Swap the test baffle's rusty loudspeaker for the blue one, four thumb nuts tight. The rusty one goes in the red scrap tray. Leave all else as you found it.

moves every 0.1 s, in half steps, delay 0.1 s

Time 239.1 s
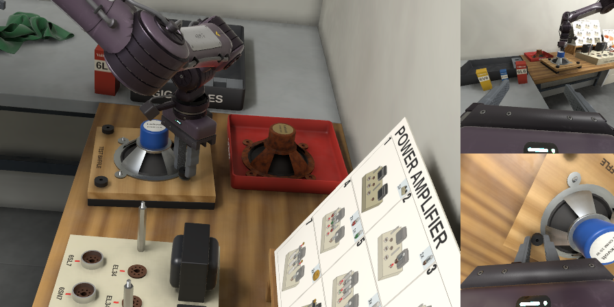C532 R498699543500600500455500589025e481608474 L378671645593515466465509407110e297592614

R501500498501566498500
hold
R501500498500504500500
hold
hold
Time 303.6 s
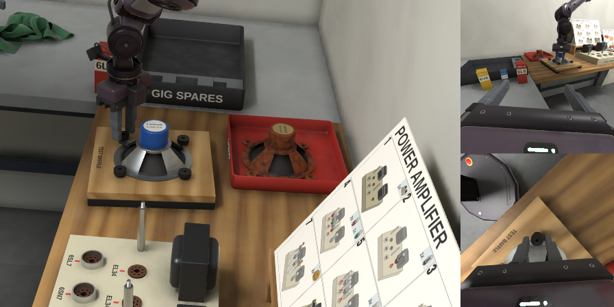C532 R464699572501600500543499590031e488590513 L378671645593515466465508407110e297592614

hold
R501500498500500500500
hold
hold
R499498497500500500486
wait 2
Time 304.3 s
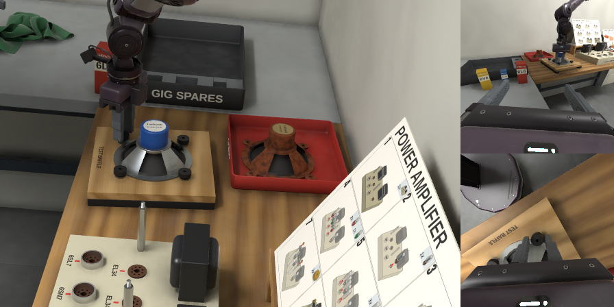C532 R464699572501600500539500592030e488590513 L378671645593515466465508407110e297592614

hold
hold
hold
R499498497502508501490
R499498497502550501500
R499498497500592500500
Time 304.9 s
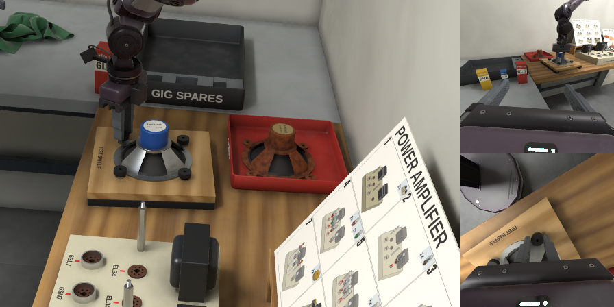C532 R464699572500600500546500589024e488591512 L378671645593515466465508407110e297592614

R499498497500610500500
R499498497502614501500
R499498497502614501500
R499498497500614500500
R499498497500614500500
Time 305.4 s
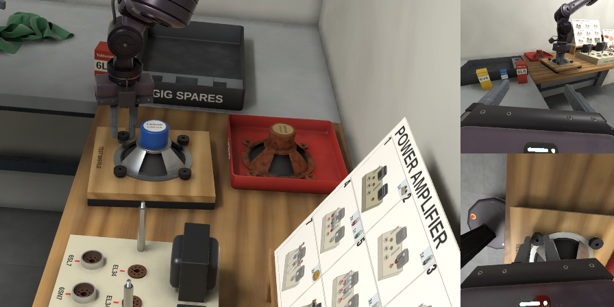C532 R464699572500600500600500504024e486599507 L378671645593515466465508407110e297592614

R499498497500614500500
R499498497500616500500
R499498497500616500500
R499498497500614500500
R499498497500614500500
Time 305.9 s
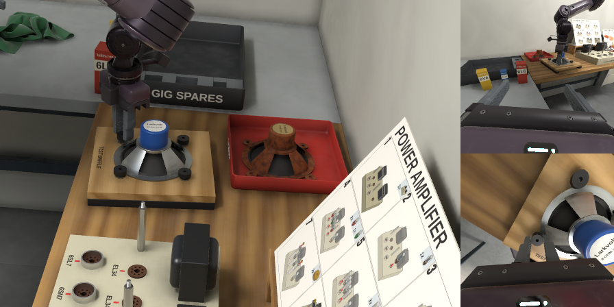C532 R464699572500600500549500413024e482606503 L378671645593515466465508407110e297592614

R499498497500614500500
R499498497500614500500
R499498497500614500500
R499498497500614500500
R499498497500614500500
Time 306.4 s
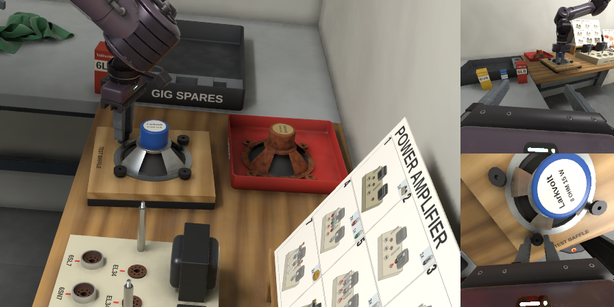C532 R464699572500600500446500416024e476613500 L378671645593515466465508407110e297592614

R499498497500614500500
R499498497500616500500
R499498497500616500500
R499498497502614501500
R499498497503614499500
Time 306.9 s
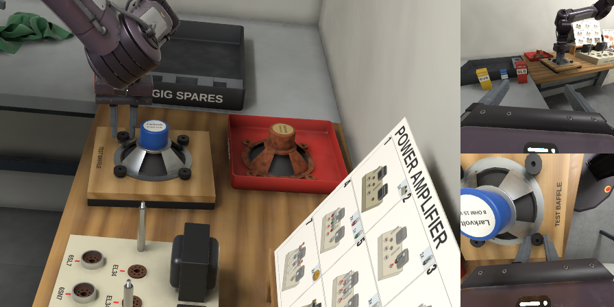C532 R464699572500600500400500509024e469619497 L378671645593515466465508407110e297592614

R499498497500614500500
R499498497500606500500
R499498497500566500500
R499498497500522500500
hold
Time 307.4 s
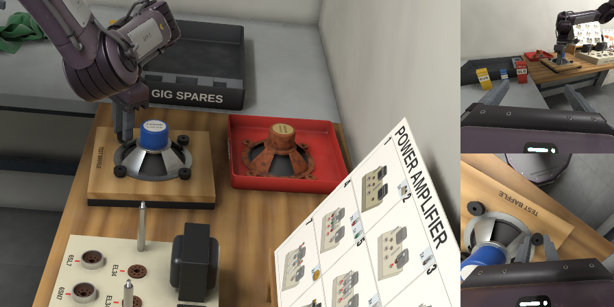C532 R464699572500600500440500580024e463624496 L378671645593515466465508407110e297592614

hold
R499498497500500500510
R499498497500500500506
hold
hold
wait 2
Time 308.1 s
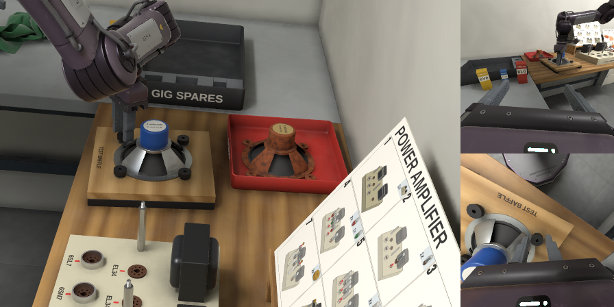C532 R464699572500600500440500580031e463624497 L378671645593515466465508407110e297592614

R501498498500474500500
R501496498500428500500
R499496497500396500500
R500496496500386500500
R499498497500386500500
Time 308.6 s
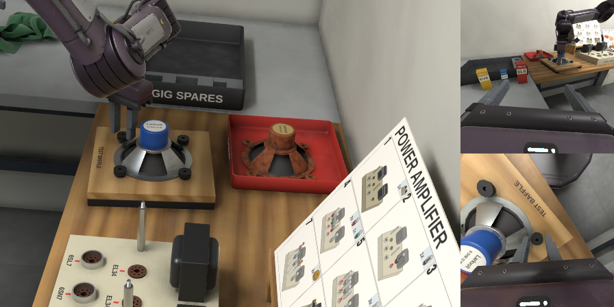C532 R464698572500600500406500534030e469620497 L378671645593515466465508407110e297592614

R501498498500386500500
R499498497500386500500
R499498497500386500500
R499498497500386500500
R502498497500386500500
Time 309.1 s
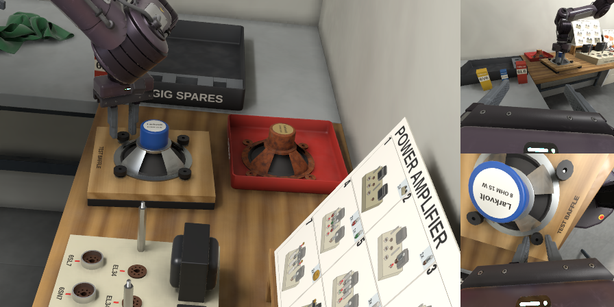C532 R464698572500600500426500433030e476613500 L378671645593515466465508407110e297592614

R501500498500386500500
R499500497500386500500
R499498497500386500500
R499498497500386500500
R499498497500386500500
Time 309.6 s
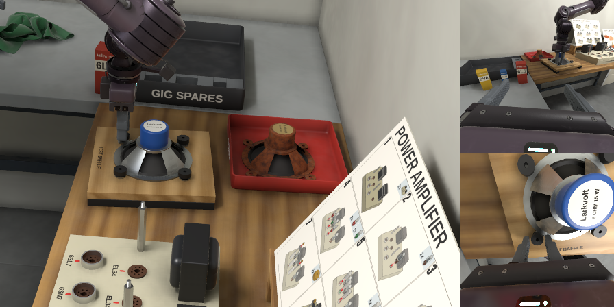C532 R464698572501600500525500403030e481606503 L378671645593515466465508407110e297592614

R499498497500384500500
R501498498500384500500
R501498498500386500500
R499498497500386500500
R499498497500386500500
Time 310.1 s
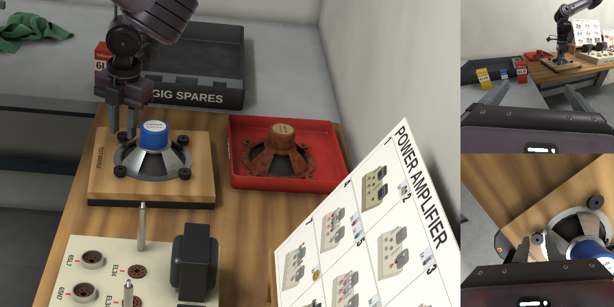C532 R464698572501600500598500478030e485599506 L378671645593515466465508407110e297592614

R499500497500386500500
R499500497500386500500
R499500497500386500500
R499500497500386500500
R499500497499412502500
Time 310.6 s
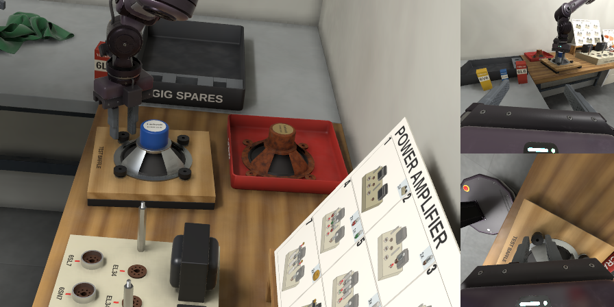C532 R464699572501600500565499576030e488592511 L378671645593515466465508407110e297592614

R501500498500458500500
R502500497500490500500
hold
R499498497
R499498497500500500486
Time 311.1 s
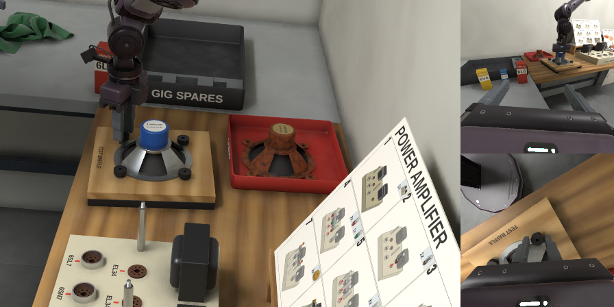C532 R464699572500600500540500592030e488590512 L378671645593515466465508407110e297592614

hold
hold
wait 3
R499498497500500500492
hold
R499498497500526500500
